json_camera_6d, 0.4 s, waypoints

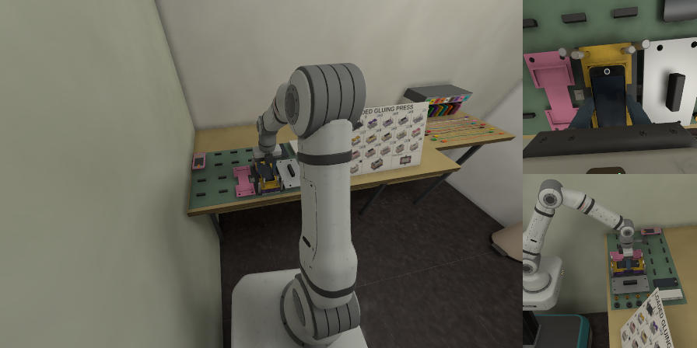R 22 -19 785, 0 70 71, 98 -14 14, 55. Camera 1456, 0 -70 -72
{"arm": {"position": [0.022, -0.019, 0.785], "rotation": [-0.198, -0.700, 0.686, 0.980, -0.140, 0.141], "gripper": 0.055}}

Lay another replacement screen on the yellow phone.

{"arm": {"position": [0.022, -0.019, 0.785], "rotation": [-0.202, -0.704, 0.681, 0.979, -0.146, 0.139], "gripper": 0.070}}
